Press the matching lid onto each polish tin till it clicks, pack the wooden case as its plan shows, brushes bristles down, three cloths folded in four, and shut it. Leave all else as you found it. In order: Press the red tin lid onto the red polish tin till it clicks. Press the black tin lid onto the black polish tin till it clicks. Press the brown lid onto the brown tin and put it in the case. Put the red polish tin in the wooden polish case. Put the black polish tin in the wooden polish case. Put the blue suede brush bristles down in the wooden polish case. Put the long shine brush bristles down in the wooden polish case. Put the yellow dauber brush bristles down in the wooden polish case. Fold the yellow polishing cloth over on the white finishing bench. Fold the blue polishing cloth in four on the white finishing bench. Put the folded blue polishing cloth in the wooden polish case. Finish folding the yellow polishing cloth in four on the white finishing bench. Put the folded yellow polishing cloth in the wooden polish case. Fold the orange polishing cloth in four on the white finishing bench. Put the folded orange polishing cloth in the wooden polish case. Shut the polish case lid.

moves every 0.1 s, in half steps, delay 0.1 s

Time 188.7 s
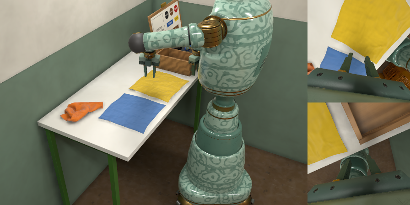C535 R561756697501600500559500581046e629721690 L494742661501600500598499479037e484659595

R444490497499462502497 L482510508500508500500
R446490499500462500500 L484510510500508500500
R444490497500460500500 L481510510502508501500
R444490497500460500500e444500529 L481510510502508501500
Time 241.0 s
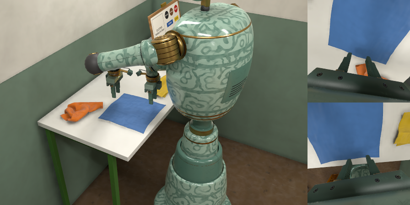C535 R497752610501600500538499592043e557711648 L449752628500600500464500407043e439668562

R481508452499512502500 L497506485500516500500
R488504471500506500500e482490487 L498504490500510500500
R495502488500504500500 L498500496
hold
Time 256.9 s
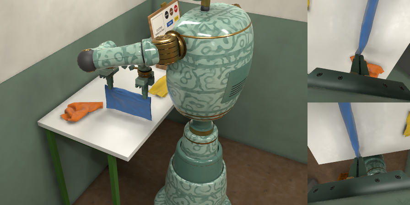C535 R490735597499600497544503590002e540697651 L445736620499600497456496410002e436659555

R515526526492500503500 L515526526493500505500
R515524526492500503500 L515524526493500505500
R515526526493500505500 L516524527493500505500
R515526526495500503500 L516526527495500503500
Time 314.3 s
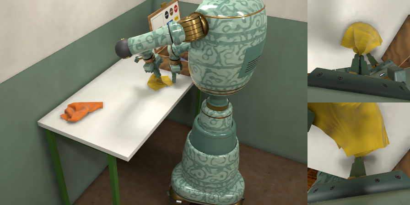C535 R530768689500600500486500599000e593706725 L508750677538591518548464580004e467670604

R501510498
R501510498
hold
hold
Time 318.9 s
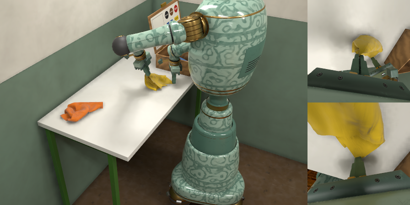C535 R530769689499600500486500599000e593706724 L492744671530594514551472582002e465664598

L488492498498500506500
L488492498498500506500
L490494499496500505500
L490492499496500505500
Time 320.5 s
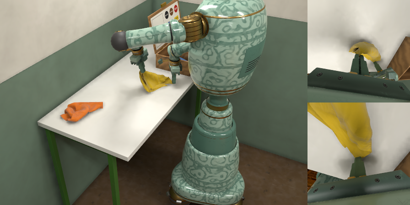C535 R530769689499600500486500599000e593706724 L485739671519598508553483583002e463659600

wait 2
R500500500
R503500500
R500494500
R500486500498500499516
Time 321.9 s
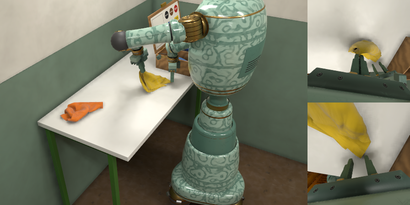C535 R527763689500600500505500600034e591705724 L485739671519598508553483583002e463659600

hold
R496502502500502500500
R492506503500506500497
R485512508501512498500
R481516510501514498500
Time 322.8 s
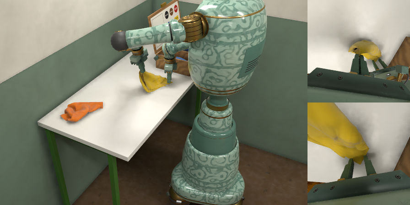C535 R523767691501600500516500599031e588705722 L485739671519598508553483583002e463659600

hold
R502502501
R502504501
R500506500
R500506500
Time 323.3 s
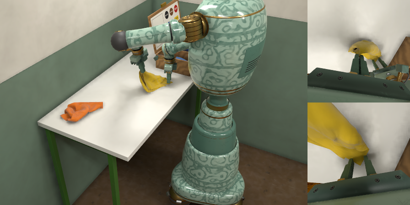C535 R523767691500600499516500599031e588705722 L485739671519598508553483583002e463659600

R501504498
R501504498
R500506500502500501497
R500506500502500501509
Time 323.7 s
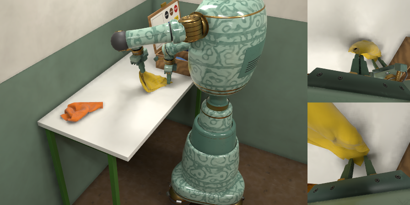C535 R523769691500600500516500599030e588705721 L485739671519598508553483583002e463659600

R501506498
hold
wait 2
R503506500498500499495
hold
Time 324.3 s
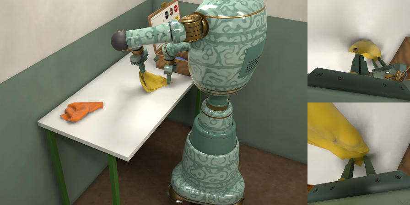C535 R523769691500600500515500599030e588705721 L485739671519598508553483583002e463659600

R502504501
hold
R502504501501500498496
hold
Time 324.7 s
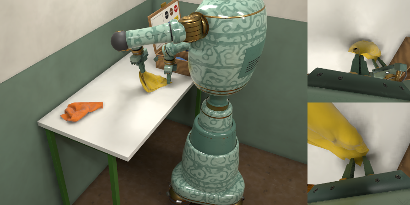C535 R523769691500600500515500599021e588705721 L485739671519598508553483583002e463659600

hold
hold
R501504498500500500496
hold
hold
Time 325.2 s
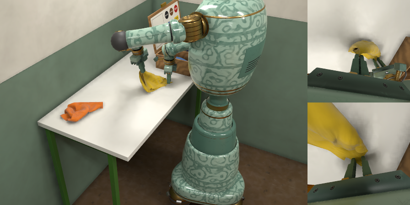C535 R523769691500600501515499599017e588705721 L485739671519598508553483583002e463659600

R503506500
R503504500498502499496
hold
R502506501500500500500
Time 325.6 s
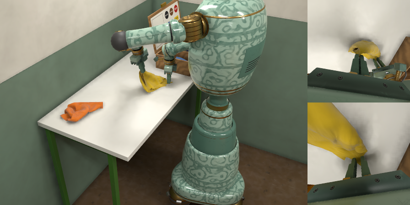C535 R523769691500600500516500599013e588705721 L485739671519598508553483583002e463659600

hold
R503504500500500500493
R502504501500500500493
R502504501500500500495
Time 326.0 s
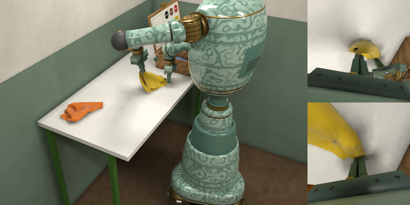C535 R523769691500600500516500599003e588705721 L485739671519598508553483583002e463659600

hold
hold
R503506500
hold
hold
R502504501
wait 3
L497500500
L493500502500500503500
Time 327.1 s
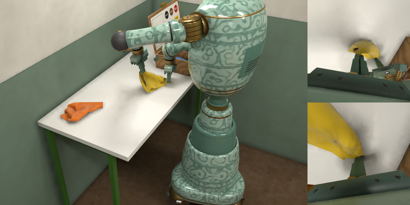C535 R523769691500600500516500599000e588705721 L485739671519598508553483583002e463659600

L490500505
L490502505497500503500
L490502505497500503500
L488502505499500504500
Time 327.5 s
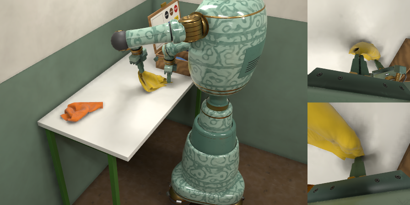C535 R523769691500600500516500599000e588705721 L483740672517598508553484583002e463659601

L488502505499500504500
L490502505
L490500505497500503500
L490500505
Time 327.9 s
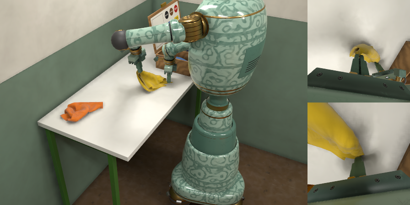C535 R523769691500600500516500599000e588705721 L480740673514599507554487583002e464659603

L488502505499500504500
L488502505499500504500
L489502504
L490502505497500503500
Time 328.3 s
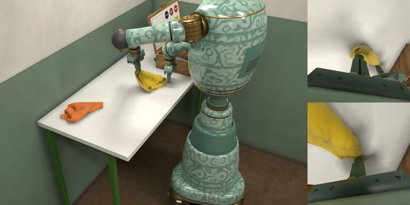C535 R523769691500600500516500599000e588705721 L478741674512599506554488583002e464659604

L490502505
L489500507499500504500
L488500505499500504500
L489502504499500504500
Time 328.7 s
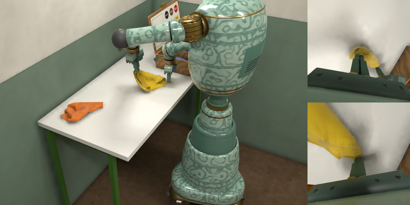C535 R523769691500600500516500599000e588705721 L476741675510599505554490583002e464659606

L489502504
L490502505497500503500
L489500507497500503500
L489500507499500504500
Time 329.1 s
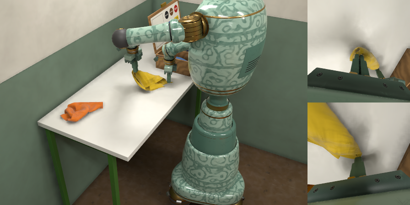C535 R523769691500600500516500599000e588705721 L474742676508600504555492584002e464659607

L488502505499500504500
L489502504
L489502504497500503500
L490500505499500504500
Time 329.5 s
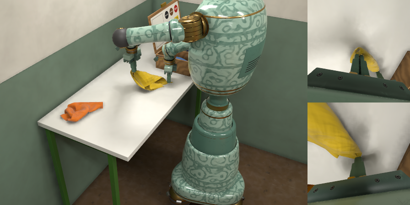C535 R523769691500600500516500599000e588705721 L471742677506600503555495584002e464659609

L489500507499500504500
L489500507
L488502505497500503500
L489502504
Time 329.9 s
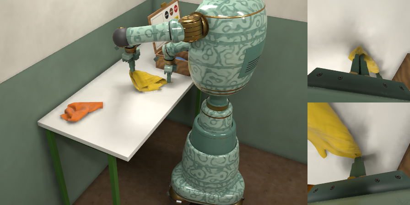C535 R523769691500600500516500599000e588705721 L469742678504600502555496584002e464659611

L489502504499500504500
L490500505499500504500
L490502505499500504500
L489502507
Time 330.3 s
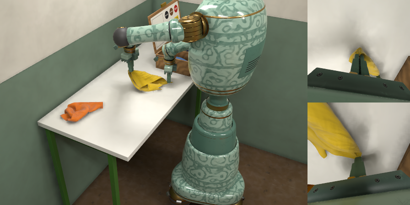C535 R523769691500600500516500599000e588705721 L467743679501600501555498584002e465659612

L489502504497500503500
L492500503
L495500503
hold
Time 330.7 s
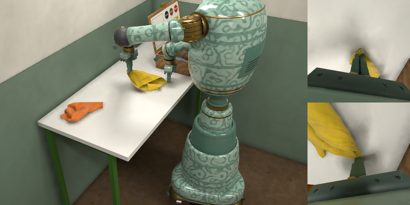C535 R523769691500600500516500599000e588705721 L465743680500600500555500584002e465659614

hold
hold
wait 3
L499502502502500501500
L499506507503500503500
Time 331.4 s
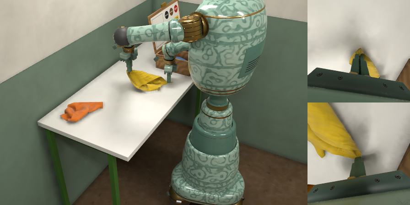C535 R523769691500600500516500599000e588705721 L465743680500600500555500584002e465660613

L500512513503502505500
L497518519503502505500
L498526524506502505500
L498528527508504506500
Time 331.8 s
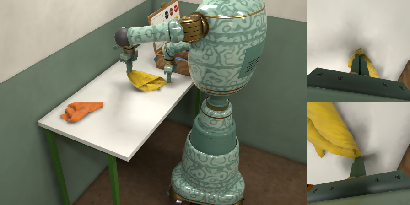C535 R523769691500600500516500599000e588705721 L464748685497600504556498583002e466662616

L498530527508504506500
L498530527508504506500
L497530529508504506500
L497528529508504509500
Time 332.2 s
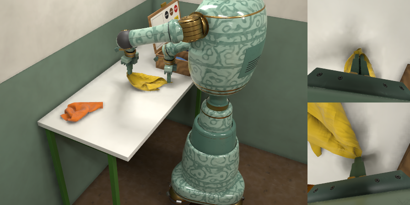C535 R523769691500600500516500599000e588705721 L464754690493599509558497581002e469667620

L497528529508504509500
L498530527508504506500
L499526526506504505500
L497522521506502505500
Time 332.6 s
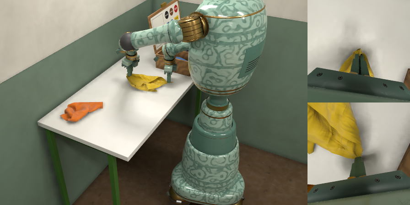C535 R523769691500600500516500599000e588705721 L463760695489598514561496579002e471671624

L499514517505502504500
L499510510503502503500
hold
hold
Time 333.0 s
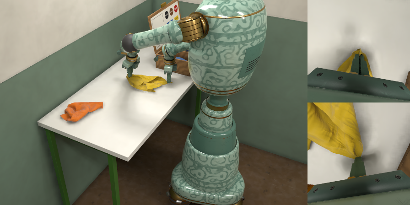C535 R523769691500600500516500599000e588705721 L463762698487598517562495579002e473673626

hold
hold
L500500500500500500528
hold
hold
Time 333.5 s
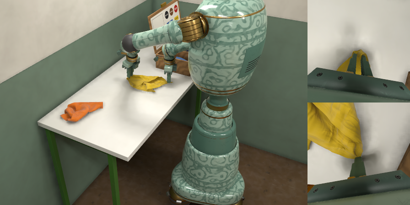C535 R523769691500600500516500599000e588705721 L463762698487598517562495579030e473673626

L500498500
hold
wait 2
R503502500 L498490499500500500503
R503500500 L498480496498502499510
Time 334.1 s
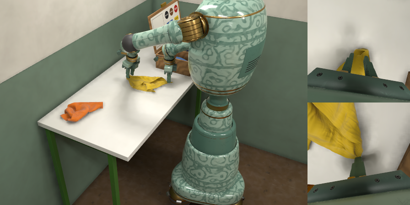C535 R523769691500600500516500599000e588705721 L463762698487598517562495578033e473673625

R502494501 L499460489496504499500
R500488500 L504448480494508498500e479462482
R500482500 L516456469493520496500
R500480500500500497510 L531476461493530496503
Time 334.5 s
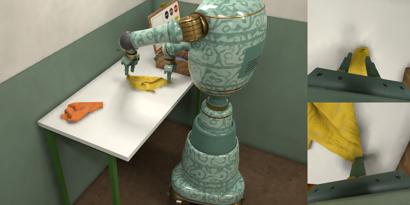C535 R523767691500600500516500599000e588705722 L464753694489598514567497574040e469667621

R500482500500500497509 L542490457491536498500
R500484500500498500506 L546494455493536499500
R502486501 L547498454493536499500
R500486503500498500511 L547498454491536498500
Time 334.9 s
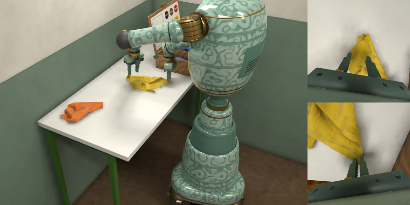C535 R523764691501600500515500599016e588704723 L472751686493599512582499557043e466665614

R497486500500498500500 L547500454491536498500
R497486500500498500509 L547500454491536498504
R500488500500498500500 L549498452493536499500
R502488501500496500508 L549498452493538499505
